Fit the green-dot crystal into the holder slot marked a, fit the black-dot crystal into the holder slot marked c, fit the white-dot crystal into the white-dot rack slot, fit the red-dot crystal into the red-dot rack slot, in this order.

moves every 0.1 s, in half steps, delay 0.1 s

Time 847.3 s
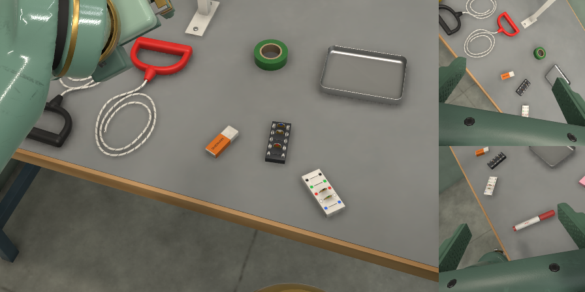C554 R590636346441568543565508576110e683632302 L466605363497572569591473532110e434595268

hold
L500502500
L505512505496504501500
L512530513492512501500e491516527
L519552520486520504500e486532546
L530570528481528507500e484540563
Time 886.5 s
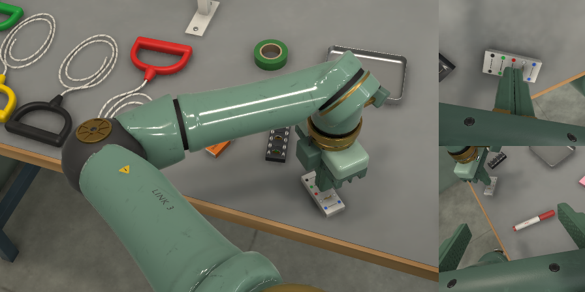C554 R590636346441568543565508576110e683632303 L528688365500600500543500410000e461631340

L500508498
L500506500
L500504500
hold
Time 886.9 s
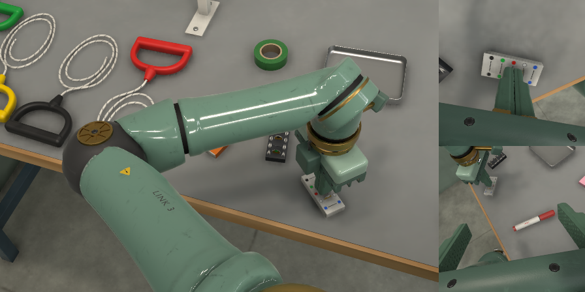C554 R590636346441568543565508576110e683632303 L528690365500600501543501410000e461632340

hold
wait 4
L500502500
hold
L500504498
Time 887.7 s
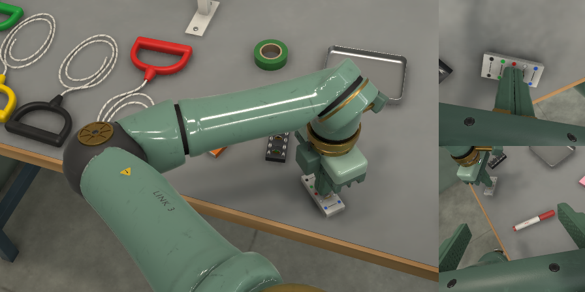C554 R590636346441568543565508576110e683632303 L528691365500600501543501410000e461632340

L500502498500500500507
hold
hold
hold
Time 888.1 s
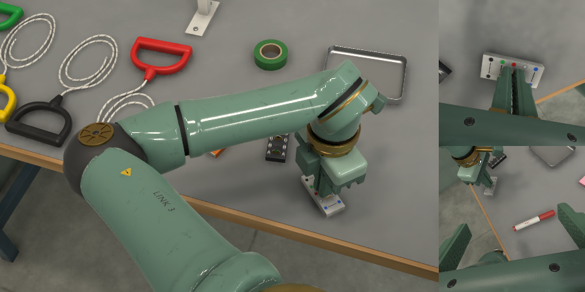C554 R590636346441568543565508576110e683632303 L528691365500600501543501410004e461633340

L500496500
L500490500
L500484498
L499474494500500500540
L495446478500500500540
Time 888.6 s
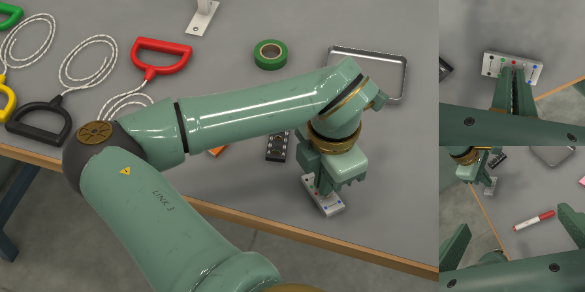C554 R590636346441568543565508576110e683632303 L528689365500600501543501410005e460632340

L491416459500500500540
L487400447500500500516
L487406449
L492440467
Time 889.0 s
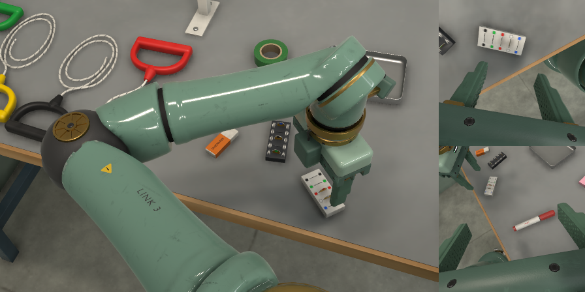C554 R590635346441568543564508576110e683632303 L526672357501600501543501410060e457625339

hold
hold
hold
hold
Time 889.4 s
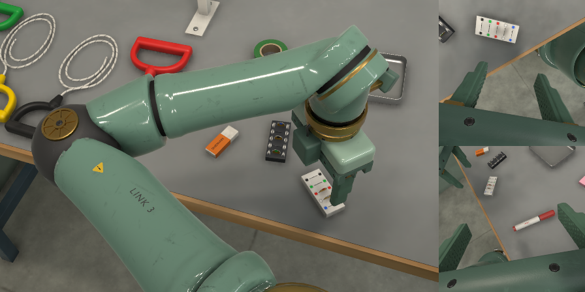C554 R590636346441568543565508576110e683632303 L526667354500600501543501410060e456622338

hold
hold
L500498500
hold
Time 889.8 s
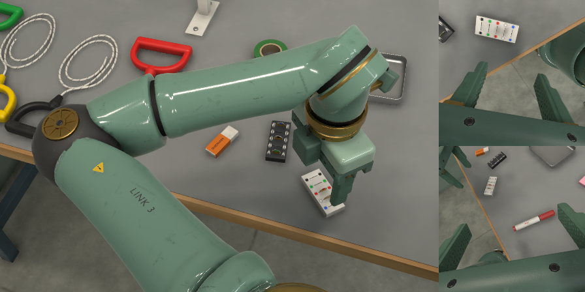C554 R590636346441568543565508576110e683632303 L526667354500600501543500410060e456622338

hold
hold
hold
hold
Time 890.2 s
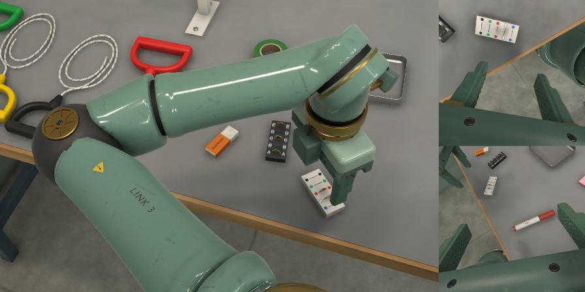C554 R590636346441568543565508576110e683632303 L526667354500600501543500410060e456622338

done
